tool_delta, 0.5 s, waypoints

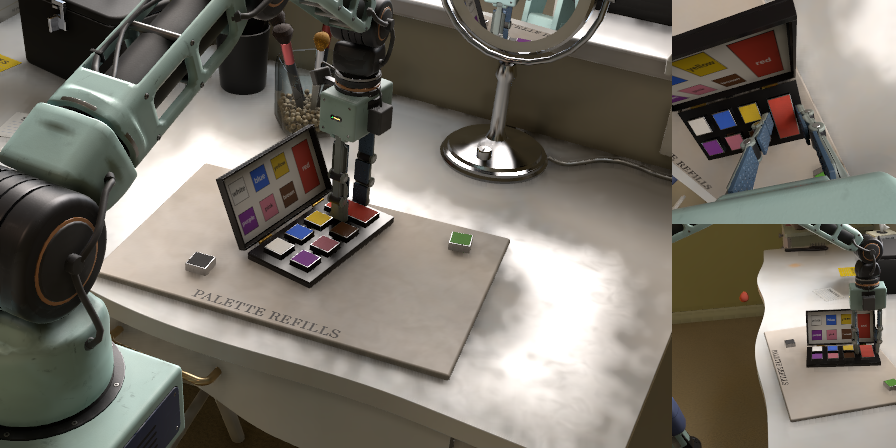R 57 766 1221, 0 100 0, 59 -1 81, 43. Base. Camera 812, 3 55 83, 100 -5 0

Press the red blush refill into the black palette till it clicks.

R484500426500500500521
